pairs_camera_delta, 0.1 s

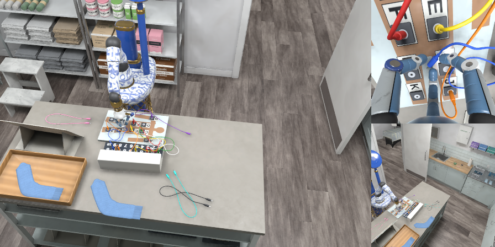R -421 12 2274, 9 71 70, -71 54 -45, 26, tips 0 -21 146, 18 11 147, -18 10 147. Base. Camera 1796, 1 -65 -76

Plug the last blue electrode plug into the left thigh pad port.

position x=+0 y=+3 z=+2 grip=-1 thumb thumb_x=+0 thumb_y=+0 thumb_z=+0 index index_x=+0 index_y=+0 index_z=+0 middle middle_x=+0 middle_y=+0 middle_z=+0 | base forward=+0 left=+0 turn_left=+0.0
